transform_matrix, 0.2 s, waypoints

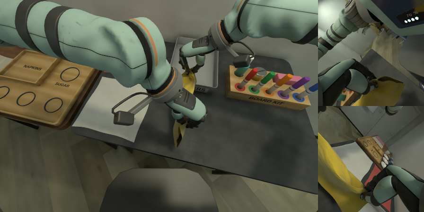R 472 -86 166, 4 2 -100, 26 97 3, 1, tips 14 21 104, 17 33 102, 4 36 104. L 294 -64 176, 2 -5 -100, 26 97 -5, 0, tips 12 -34 103, 17 -46 105, 4 -45 104. Base. Head 0 49. Camera 182 -1 467, 48 0 -88, 0 -100 0
right matrix: -0.966 0.256 0.041 0.472 0.257 0.966 0.019 -0.086 -0.035 0.029 -0.999 0.166; gripper: 0.001; thumb: 0.014 0.021 0.104; index: 0.017 0.033 0.102; middle: 0.004 0.036 0.104
left matrix: -0.967 0.255 0.019 0.294 0.254 0.966 -0.052 -0.064 -0.032 -0.046 -0.998 0.176; gripper: 0.000; thumb: 0.012 -0.034 0.103; index: 0.017 -0.046 0.105; middle: 0.004 -0.045 0.104
base: 0.000 0.000 0.000
head: 0.002 0.851

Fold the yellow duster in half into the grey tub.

right matrix: -0.966 0.255 0.034 0.480 0.256 0.967 0.019 -0.092 -0.028 0.027 -0.999 0.175; gripper: 0.000; thumb: 0.014 0.035 0.100; index: 0.015 0.027 0.099; middle: 0.004 0.033 0.102
left matrix: -0.967 0.255 0.019 0.303 0.254 0.966 -0.052 -0.069 -0.032 -0.045 -0.998 0.185; thumb: 0.014 -0.047 0.098; index: 0.017 -0.036 0.101; middle: 0.004 -0.042 0.103
base: 0.000 0.000 0.001
head: 0.018 0.858
